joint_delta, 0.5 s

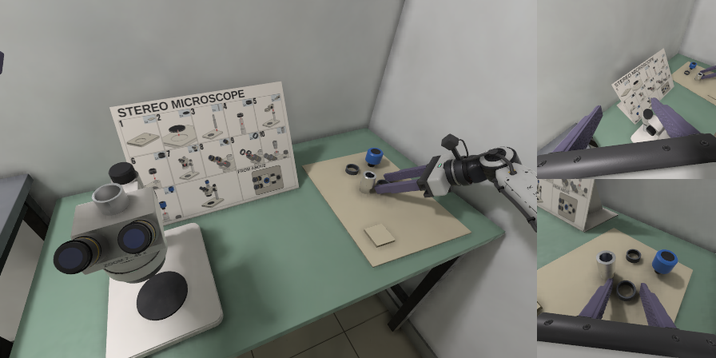R joints 42 49 -27 47 -80 61 -71, 637 -446 743, 59 48 -65, 64 -77 1, 56. L joints 95 66 -46 110 -89 88 21, 504 272 1164, 69 -32 -65, -42 -91 0, 103. Torso joints 270. Base. Camera 153 -15 1247, 74 -13 -66, -18 -98 0

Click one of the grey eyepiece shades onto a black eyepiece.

R500499500499500498499472 L500499500500500500500500 B500500500
